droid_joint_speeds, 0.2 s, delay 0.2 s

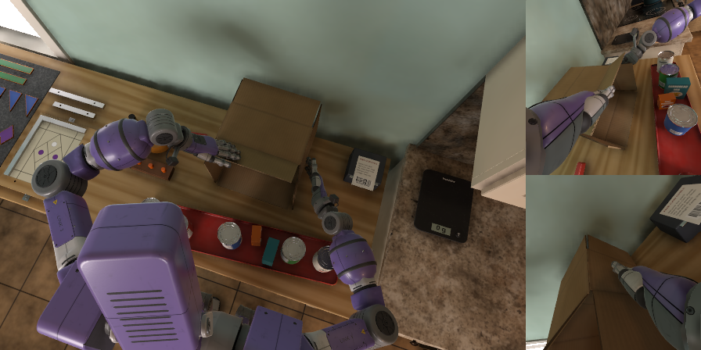R joints 55 53 -55 95 100 -16 66, 554 -115 152, 16 98 -9, 86 -19 -48, 28, tips 55 104 75, 27 141 101, 4 154 102, -18 145 97. L joints 97 51 -70 105 93 -77 4, 457 135 249, -26 5 -96, -60 77 20, 31, tips 56 -104 74, 27 -146 94, 4 -154 101, -18 -145 98. Torso joints 481. Base. Camera 151 -141 1219, 33 10 -94, 31 -95 1

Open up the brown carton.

[0.00, 0.00, 0.00, 0.00, 0.00, 0.00, 0.00, 0.70, 0.000, 0.000, 0.000, 0.000, 0.000, 0.000, 0.000, 0.000, 0.000, 0.000, 0.000, 0.000, -0.21, 0.03, -0.07, 0.04, -0.17, 0.19, -0.03, 0.70, 0.000, 0.000, 0.000, 0.000, 0.000, 0.000, -0.003, 0.007, 0.006, 0.000, 0.000, 0.000, 0.000, 0.000, 0.000, 0.00]
